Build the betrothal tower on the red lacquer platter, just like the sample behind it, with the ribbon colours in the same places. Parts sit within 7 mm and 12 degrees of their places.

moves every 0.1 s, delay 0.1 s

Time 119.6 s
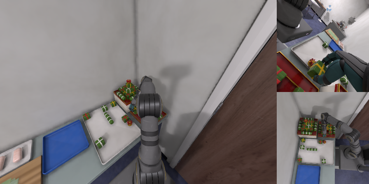C537 R498625367499600500422499437037t513516605i517565605m503565605e510559310

R532521504
R517515502
hold
hold
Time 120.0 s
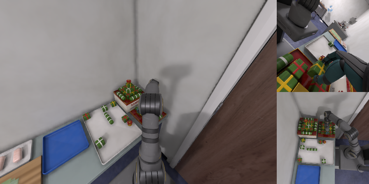C537 R509631368500600500423500436037t513516605i517565605m503565605e512562314

hold
R499499500
hold
hold
R499499500
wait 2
R499508500
R500516501
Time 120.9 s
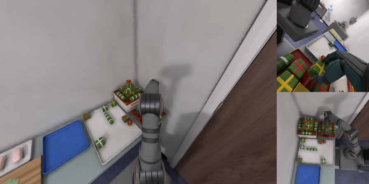C537 R509631368500600500423500436037t513516605i517565605m503565605e512562314

R500522501501500500500
R500522501
R500519500
R500515500
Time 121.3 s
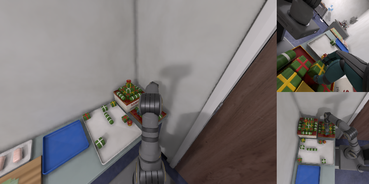C537 R509638368500600501423500436037t513516605i517565605m503565605e512563316

R500509500
hold
hold
hold
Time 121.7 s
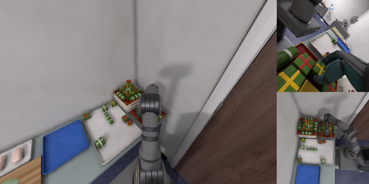C537 R509641368500600501423501436037t513515605i517565605m503565605e512564316

Rt500508498i500495499m500497499
Rt501500500i500499500m500499500
Rt500499500i500501500m500501500
Rt500499500i500502500m500502500
Rt500499500i500502500m500503500
Rt500498500i500503500m500503500
Rt500497500i500504500m500504500
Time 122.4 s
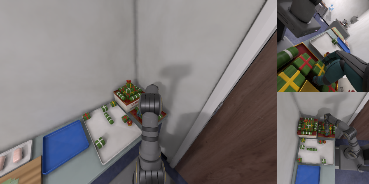C537 R509641368500600501423501436043t513512605i517567605m503568605e512564316

Ri500503500m500502500
Ri500501500
hold
R499500500501500498500i500499500
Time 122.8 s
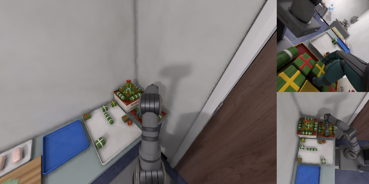C537 R509641368500600501423501436048t513510605i517570605m503570605e512564316

R499499500505500494500
R498499499508500490500
R498498499511500486500
R498499499512500485500
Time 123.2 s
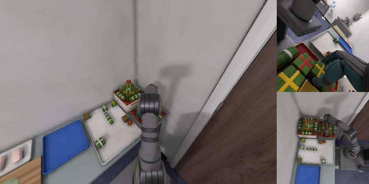C537 R509641368507600506423510437048t513509605i517570605m503570605e510561312

R500499501513500484500
R504499504510500487500
R509498508507500492500
R510499509t500499500m500499500
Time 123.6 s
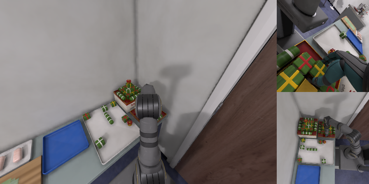C537 R510641368522596518426529439048t513509605i517570605m503570605e508558307

hold
hold
hold
hold
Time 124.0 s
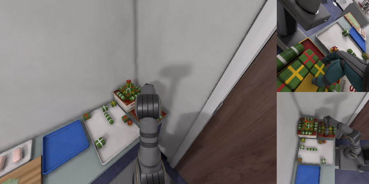C537 R512641371525595521427533440048t513509605i517569605m503570605e509558308

hold
hold
R501500500
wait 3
R499498500i500501500m500501500
R496496499
R485492498498500502500
R472489497496500505500
